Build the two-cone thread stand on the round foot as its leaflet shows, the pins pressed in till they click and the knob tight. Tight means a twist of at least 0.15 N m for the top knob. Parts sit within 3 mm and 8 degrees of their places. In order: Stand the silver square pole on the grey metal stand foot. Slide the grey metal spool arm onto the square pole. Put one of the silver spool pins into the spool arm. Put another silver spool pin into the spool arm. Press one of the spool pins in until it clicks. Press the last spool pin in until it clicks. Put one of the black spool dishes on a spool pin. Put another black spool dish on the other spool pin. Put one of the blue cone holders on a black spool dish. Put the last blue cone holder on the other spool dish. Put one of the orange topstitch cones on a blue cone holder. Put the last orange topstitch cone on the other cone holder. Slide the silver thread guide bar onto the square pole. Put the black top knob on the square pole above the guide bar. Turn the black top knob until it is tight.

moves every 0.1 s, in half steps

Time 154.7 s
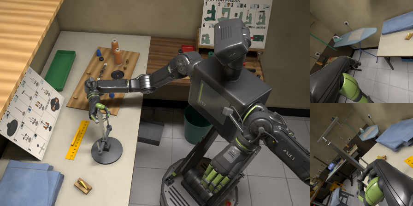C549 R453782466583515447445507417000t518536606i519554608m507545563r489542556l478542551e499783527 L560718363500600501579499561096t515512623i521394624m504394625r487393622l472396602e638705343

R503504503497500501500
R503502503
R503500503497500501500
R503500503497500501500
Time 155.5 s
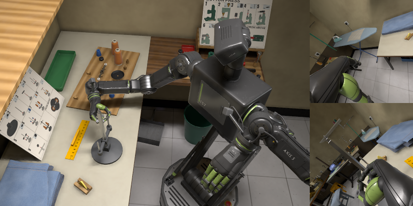C549 R453784468583514446445503416000t517536606i519554608m507545563r489542556l478542551e500783527 L560718363500600501579499561096t515512623i521394624m504394625r487393622l472396602e638705343

R503502503497500501500
R503500503497500501500
hold
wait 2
R502500501
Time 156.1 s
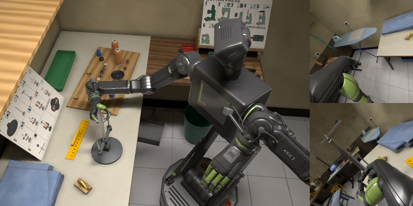C549 R454784468583513446445502416000t517536606i519554608m507545563r489542556l478542551e500784527 L560718363500600501579499561096t515512623i521394624m504394625r487393622l472396602e638705343

R502506501498500499500
R502508501
R502508501497500497500
R502508501
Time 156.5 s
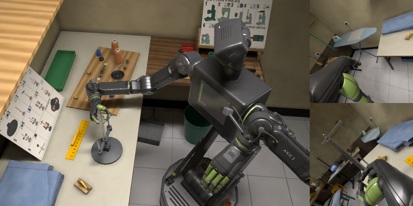C549 R454786468583512446445501416000t517536606i519554608m507545563r489542556l478542551e500784526 L560718363500600501579499561096t515512623i521394624m504394625r487393622l472396602e638705343

R503510499498500499500
R503510499498500499500
R502510501499500497500
R502510501499500497500t499505498r500501500
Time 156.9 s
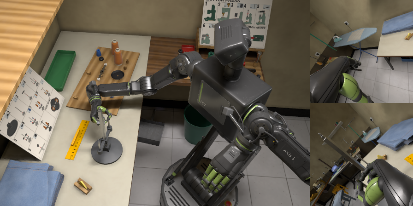C549 R454788468583510446445501416000t519535606i519554608m507545563r489542556l478542551e500784525 L560718363500600501579499561096t515512623i521394624m504394625r487393622l472396602e638705343

R503510499496500498500
R503510499
R502510501499500497500
R502510501499498497500t499507496i500497499
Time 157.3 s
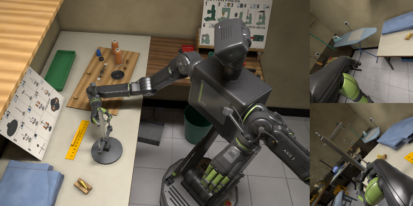C549 R454790468583507445445501416000t518537606i520550606m507545563r490543556l478542551e501785524 L560718363500600501579499561096t515512623i521394624m504394625r487393622l472396602e638705343

R502508501496498498500t500504498
R502508501496500498500i500498500
R504508502
R504504502t501503499
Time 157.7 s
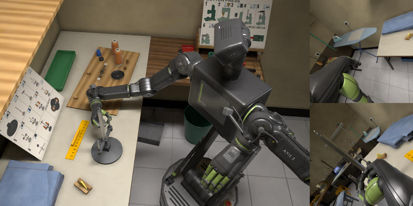C549 R454793468584505446446500416000t517539605i520550606m507545563r490543556l478542551e500785523 L560718363500600501579499561096t515512623i521394624m504394625r487393622l472396602e638705343

Rt501504499i501497499
hold
hold
Rt500501499i500500499m500500501r500499501l500499501
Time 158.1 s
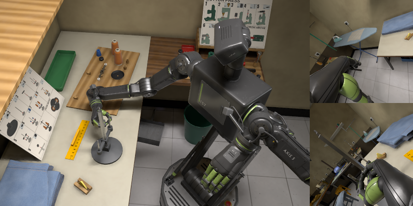C549 R454793468584505446446500416000t518539606i520550607m507545563r490543556l478542551e500785523 L560718363500600501579499561096t515512623i521394624m504394625r487393622l472396602e638705343

Rt500496501i499507501m499499506r500499502l501497503
Rt500491501i498513501m499499509r501497506l501498507
Rt500491502i498512501m500500506r500498508l501499507
Rm500500505
